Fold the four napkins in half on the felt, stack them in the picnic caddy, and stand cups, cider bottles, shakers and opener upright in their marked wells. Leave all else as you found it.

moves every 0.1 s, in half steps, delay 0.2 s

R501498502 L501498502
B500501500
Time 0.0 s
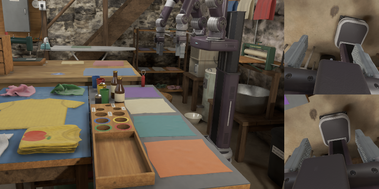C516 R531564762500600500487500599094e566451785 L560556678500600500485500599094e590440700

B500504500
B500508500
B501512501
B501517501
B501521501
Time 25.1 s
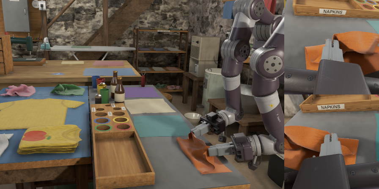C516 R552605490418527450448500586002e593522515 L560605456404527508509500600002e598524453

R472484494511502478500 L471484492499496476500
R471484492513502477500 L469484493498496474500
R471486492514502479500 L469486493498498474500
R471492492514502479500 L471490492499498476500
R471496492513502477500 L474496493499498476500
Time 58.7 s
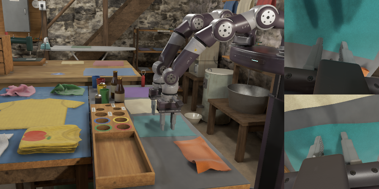C516 R523615567500600500598500522039e563503584 L531615518500600500597500523036e580507521

R503518501 L503518501
R503512501 L503512501
R503506501500500500497
hold
hold
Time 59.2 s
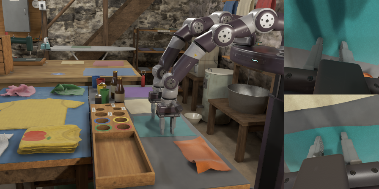C516 R523618566500600500598500522036e563507584 L531619518500600500597501523036e580512521

hold
hold
R503504501
R503504501500500500493 L503502501500500500493
hold
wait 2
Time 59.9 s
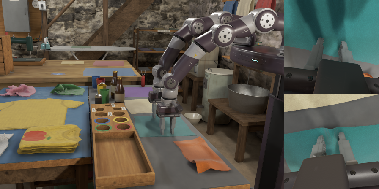C516 R523618566500600500598500522030e563507584 L531619518500600500597501523029e580512521

R503504501498500501493 L503502501500500500494
hold
R503504501500498500494 L502502499500500500493
hold
hold
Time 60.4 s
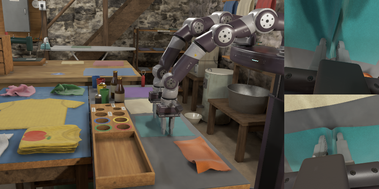C516 R523618566500600500597500523017e563507584 L531619518500600500597501523017e580512521

R500504500500500500493 L503502501500500500494
hold
R501504502498500501497 L503502501500500500496
hold
R503504501500500500495 L504502500499500498495
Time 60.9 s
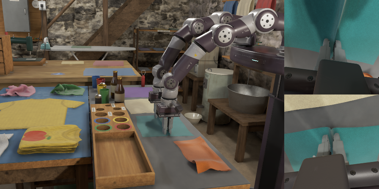C516 R523618566500600500597500523006e563507584 L531619518499600500597501523004e580512521

hold
hold
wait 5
L503504501
hold
hold
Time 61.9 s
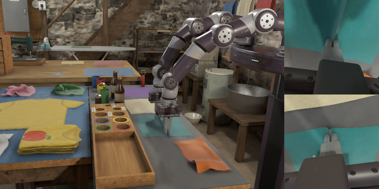C516 R523618566500600500597500523002e563507584 L531619518500600499597500523002e580512521

R501502502 L503500501
R501492502 L503490501
R500478500 L503478501
R500468500 L502466499e480454497
R501464502 L502462499e473446496
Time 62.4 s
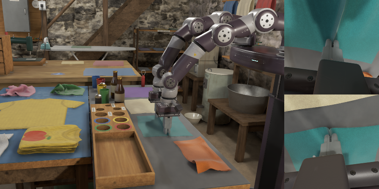C516 R523617566500600500597500523002e563505584 L531617518500600499597500523002e580509521

R500460500 L502460499
R497458499 L499458498
R495456498 L495452498
R493452499 L493450499
R490452498 L493452499
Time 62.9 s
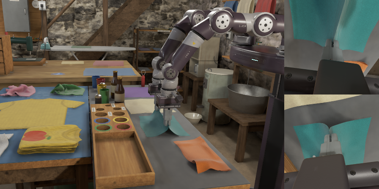C516 R522606566500600500597501523002e563495584 L530606517500600499597500523002e577496521

R485454497 L492454497
R482456496 L489456497
R482460496 L487458498
R483466498 L489464497
R483468498 L489468497
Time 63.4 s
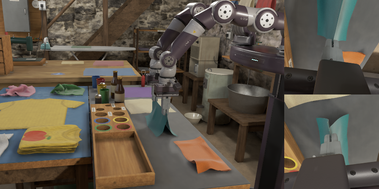C516 R517594565500600500597500523002e564488585 L527594517500600499597500523002e578489520

R483470498 L490472498
R487476498 L492476497
R498492501498500501500 L502492499501500502500
R511508503497500504500 L510508502500500504500
R516516505498500505500 L515516503500500504500
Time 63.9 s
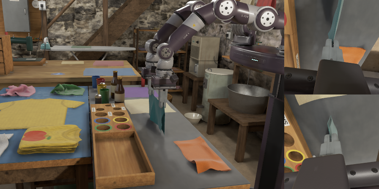C516 R514588564500600499597500523002e564487586 L525588516500600500597500523002e579486520

R518518504498500505500 L518516504500500504500
R518516504498500505500 L521518505499500507500
R521516505498500505500 L522518504499500507500
R523518506497500506500 L522516504499500507500
R526520507497500506500 L525518505499500507500
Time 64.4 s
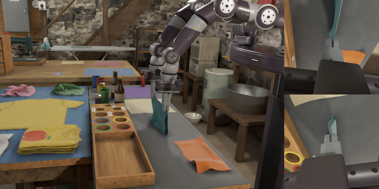C516 R518593565495600497597505523002e565485586 L529593517494600499597506523002e579484520

R528518506497500508500 L528518506499500507500
R528518506497500508500 L529520508499500507500
R529522508496500509500 L531522507500500509500
R529524508495500512500 L530524505500500513500
R531524507495500512500 L528524506498502514500
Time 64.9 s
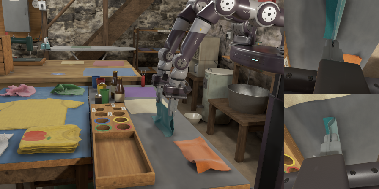C516 R525599567488599494597513522002e566483585 L536599519487599499597513523002e580482521

R528524506495500512500 L529524508500502513500
R526524507495500512500e516518505 L529524508500500513500e496506502
R527522508495500512500e540528515 L528522506500500513500e493512504
R529520508495498512500e555534523 L528520506498500513500e495508503
R531520508495498512500e559538523 L528520506498500513500e496508505
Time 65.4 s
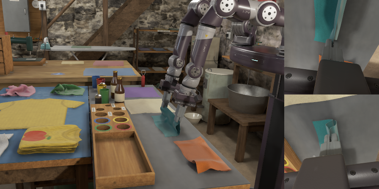C516 R532606568477597489594525521002e571487586 L543606520474597499594525522002e579484522

R531522508496500513500e555536519 L526520507496500513500e496512505
R529520508498500513500e545530513 L525520505496500513500e497510506
R527520508499500512500e531524507 L522516504498500513500
R524518508499500512500e524520503 L522516504498500513500e497514504
R523516506498500510500 L521514505497500511500
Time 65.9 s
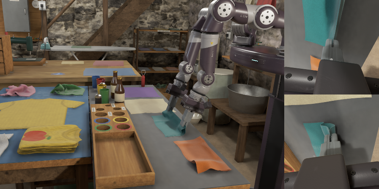C516 R538612570465593485590537521002e584495591 L550612522463593496591537521002e578489525

R521512505498502510500 L519514506497500511500
R519512506498502510500 L518514504497500511500
R518510504498500510500 L517510502498500510500
R513506502 L512504501
hold
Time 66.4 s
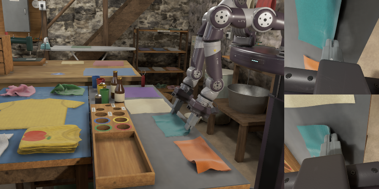C516 R543616571457589484587546520002e588499591 L554616523454589494586546520002e578495527

L503500501
hold
hold
R508496503498500501510 L507496501500500500510
R513494504498500501518 L514494502500500500518
R516492505 L518492504
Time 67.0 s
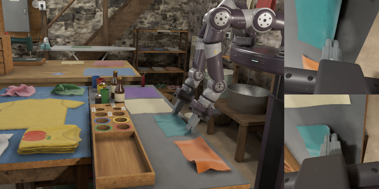C516 R545616571456588484586547520012e589499591 L555616523454588494586546520002e577496527

R519492506e501490497 L518490504
R519486506 L520486503
R521482505 L522482502
R518478504501500497500 L519478501499500498500
R513476504503500494505 L513476502499500494505
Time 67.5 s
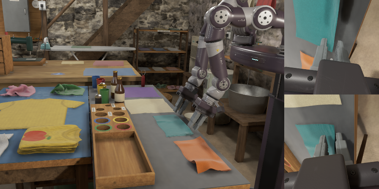C516 R549613573456588484586547520020e590495591 L560613524454588494586546520020e578493529

R505476502505500488500 L504476503502500487500
R497476499506498481504 L497476499503500480503
R490474498509498477500 L494474497503500476500
R487476498510500477504 L487474496503500476504
R484478495507502478500 L482478496502500478500
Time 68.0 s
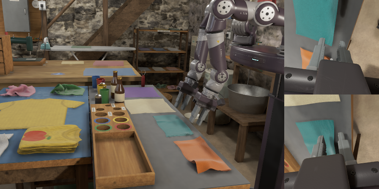C516 R550606573468594488591534523028e588487591 L561606524466594496592534521028e579483527

R479482495506502481500 L479482495501500479500
R485488497504500487500 L485486497502500486500
hold
R499494498500500500500e483494493 L501496502e501500497
Re482494491 Le502502499
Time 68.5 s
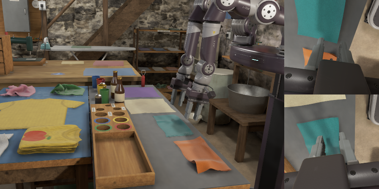C516 R545603572482598493595519523032e575480586 L557603523481598498596519521032e581478525

hold
Re483498493 L502500499e501502502
hold
R500500500500500500503e482498491 L499498498500500500503e502502499
R493496499501500497500e481498494 L494496497500500496500e500502496
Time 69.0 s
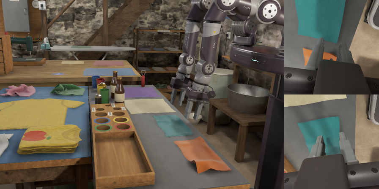C516 R546603572482598493595519523032e571479584 L557603523481598498596519521032e581478525

R488494495503500492500e491500500 L487494500503500492500e497500495
R484492490502500490500 L483492507506500490500
R479492495503502492500 L482492496502498490500
R473492496506502490500 L474492489499498489500
R472492494506502490500 L472492490496498488503
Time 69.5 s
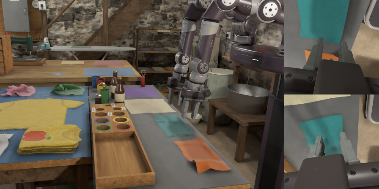C516 R542601571489599494597512523035e567478583 L553601523487599501597512522035e581478523

R484494495502502495503 L482494496499500494500
R496496497499500498500
hold
hold
L503498501
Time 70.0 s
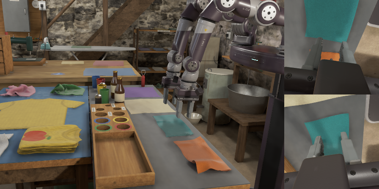C516 R537600570494600496597507522038e566479584 L549600522493600500597507522038e580479523

hold
R501498502
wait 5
L503496501
hold
hold
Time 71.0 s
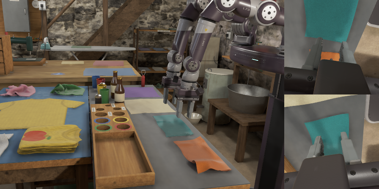C516 R537600570494600496597507522038e566479584 L549600522493600500597507522038e580479523

hold
L502500499 B500496500
B500487500
B500475500
L500496509 B500463500
B500453500
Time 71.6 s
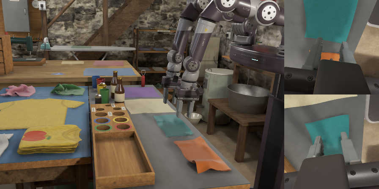C516 R537600572494600497597507522038e565479589 L548601524493600500597507522038e579479528

B500445499
B500440499
B500437500
B500436500
B500439499
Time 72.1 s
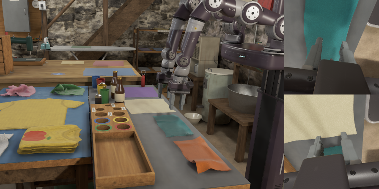C516 R530600602494600496597507522038e558479619 L541600553493600500597507522038e572479558

B501443499
B501449500
B500457500
B500468500
B500480500
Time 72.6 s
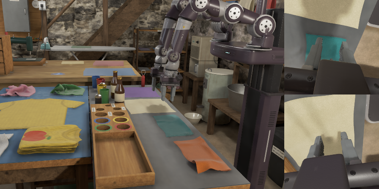C516 R522601633494600496597507522038e551479648 L534600585493600499597507522038e565479587

B500491500
hold
hold
hold
hold
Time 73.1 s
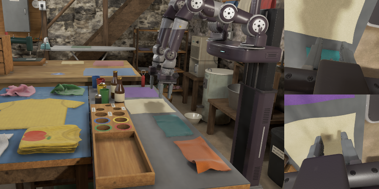C516 R521600639494600496597507522038e550479653 L532600591493600500597507522038e564479592

R485500501501500497500 L487498500499500498500
R470502498 L473502496500500496500
R461506494503500496500 L465508493501498493500
R461510494503500494500 L462512493501498493500
R463516494503500494500 L465516493500500496500
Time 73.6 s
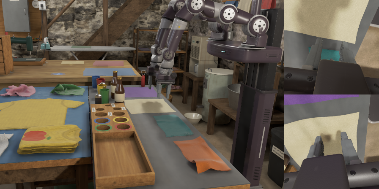C516 R517601639495600497597505522038e548483654 L528601591495600500597505522038e563483592

R466520495503500496500 L469520493500500496500
R473526496502500499500 L475526495
R480534497 L480532497
R487536498 L487536498
R492530497 L492532497
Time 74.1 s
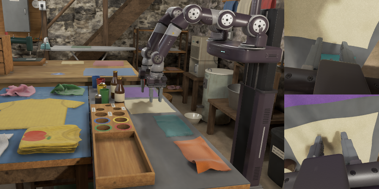C516 R507607638500600500598500522038e546496654 L519607589500600500597500523038e560495591

R497518499 L497520499
hold
hold
hold
R503504501 L502504499
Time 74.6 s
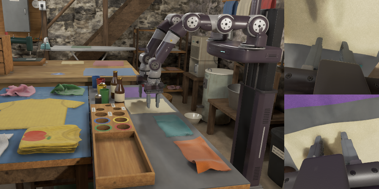C516 R505613637500600500598500522038e545501654 L517613589500600500597500523038e560500591

R501512502 L499512498
R501518502 L500518500
R503520501 L502520499
R503518501 L502518499
R503514501 L503514501
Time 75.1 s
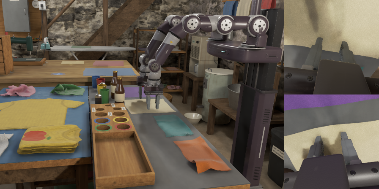C516 R505616637500600500598500522038e545505654 L517616588500600500597500523038e560505591

R502506499 L503506501
R503504501500500500497 L503502501500500500497
R503504501500500500496
R503504501500500500508
hold
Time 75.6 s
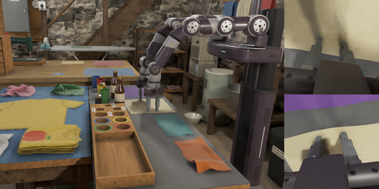C516 R505618637500600500598500522035e545507654 L517619588500600500597500523035e560507591

R503504501
hold
L503502501500500500503
hold
L503502501500500500497
hold
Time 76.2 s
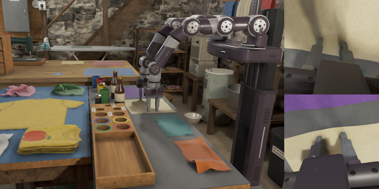C516 R505618637500600500598500522036e546507654 L517619588500600500597500523038e560507591

hold
R503504501500500500493 L500502500500500500494
hold
hold
hold
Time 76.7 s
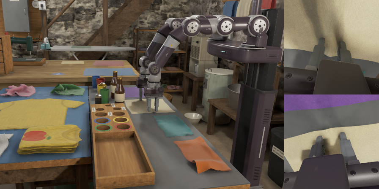C516 R505618637500600500598500522030e546507654 L517619588500600500597500523029e560507591

R503504501497500499493 L503502501500500500494
hold
R503504501500500500500
R503504501500500500494 L503504501500502500493
hold
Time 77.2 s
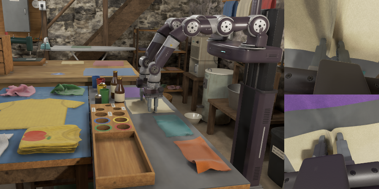C516 R505618637500600499598500522023e545507654 L517619588500600500597500523023e560507591

hold
R503504501500498500493 L504502500500500500494
hold
R505504502500500500500
R505504502500500500497 L504504500499500498496
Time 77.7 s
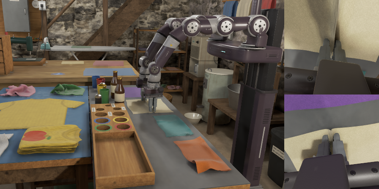C516 R505618637500600500597500523010e545507654 L517619588499600500597501522011e560507591

hold
R503504501500500500503 L503502501500500500504
hold
R503504501500500500495 L504502500502500499495
hold
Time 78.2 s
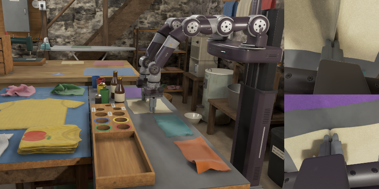C516 R505618637500600500597500522006e545507654 L517619588499600499597501523006e560507591

hold
hold
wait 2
R503492501 L503490501
R503480501 L502478499
R501468502 L500468500
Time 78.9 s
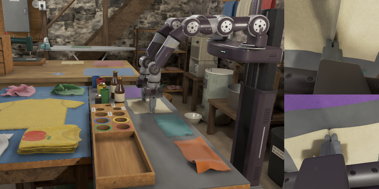C516 R505618637500600500597500522002e545506654 L517619588500600500597500522002e560506591

R500462500 L500464500
R500460500 L498460501
R497458499 L497456499
R496456500 L496454497
R495454498 L495454498
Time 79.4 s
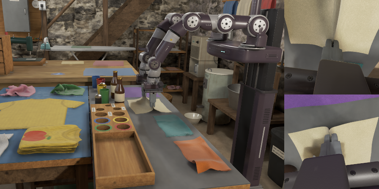C516 R504610637499600500597501522002e546497654 L516610588500600500597500522002e560497591

R492454497 L492454497
R489454497 L487454498
R487456498 L487456498
R486458498 L485458497
R486464498 L485464497
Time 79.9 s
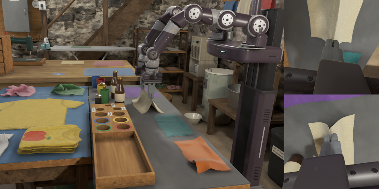C516 R502597636499600500597501522002e546489655 L513597587500600500597500522002e561489590

R485468497 L485466497
R487470496 L487470496
R490476498 L489476497498500501500
R500492500 L500494500
R511508503499500503500 L511508503499500503500
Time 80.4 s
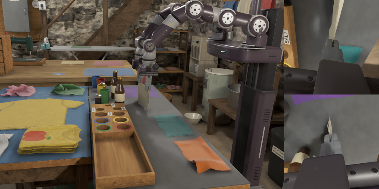C516 R497588635500600500597500522002e547486656 L508588586500600500597500522002e562486590

R518516504498500505500 L518516504500500504500
R518518504498500505500 L518518504501500506500
R518516504497500506500 L518516504499500507500
R521518505497500506500 L521518505499500507500
R523518506497500506500 L525518505499500507500
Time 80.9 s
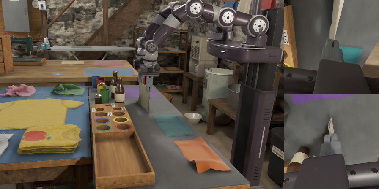C516 R500592636496600499597504522002e547484656 L511591587496600500597504523002e562484590

R525518505497500506500 L525518505499500507500
R528518506497500506500 L528520506499500507500
R529520508497500508500 L528520506500500509500
R529522508496500509500 L531520507501500511500
R531522507495500512500 L531522507499500512500
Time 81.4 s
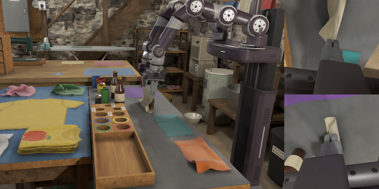C516 R506597638490599495597511522002e548482655 L517597588489599499597511522002e563482591

R531522507495500512500 L528524506499502512500
R529524508495500512500 L529524508500502513500
R526524507496498513500 L529524508500500513500
R528524506495498512500 L528524506500500513500
R530522505493500513500 L528522506498500514500
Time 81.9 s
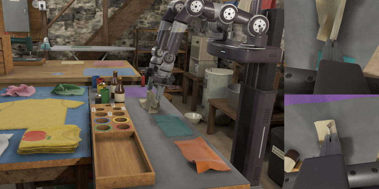C516 R514604639480598491595522522002e549484655 L525604590478598499595522522002e563483592

R528522506496500513500 L528520506497500515500
R526518507498500513500 L528518506496500513500
R524516508498500513500 L525518505498500513500
R524516508498500513500 L522516504498500513500
R522516504498500513500 L523516506497500511500
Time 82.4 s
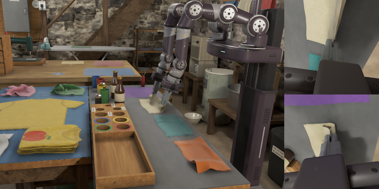C516 R521610641469594487592534521002e550488653 L532610592466594497592534521002e562488594

R520514503498500513500 L519514506497500511500
R519512506498500510500 L518514504497500511500
R518512504498500510500 L518512504498500510500
R516510505498500510500 L518510504498500510500
R511504503
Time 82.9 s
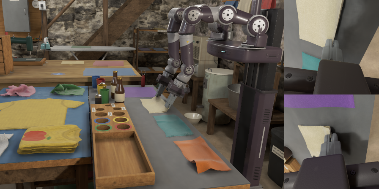C516 R526615642459590485588544520002e551495651 L537615593456590495588544520002e562494597

L504500500
Re512502510 Le517500498
hold
hold
hold
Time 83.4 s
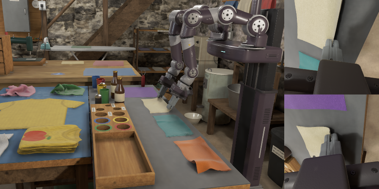C516 R527616642456588484586547520002e552496651 L539616593453588494586547520002e564496597

hold
R508496503500500500510 L508496503500500500510
R515494503500500500518 L515494503500500500518
R518494504 L517492502
R519492506 L517490502
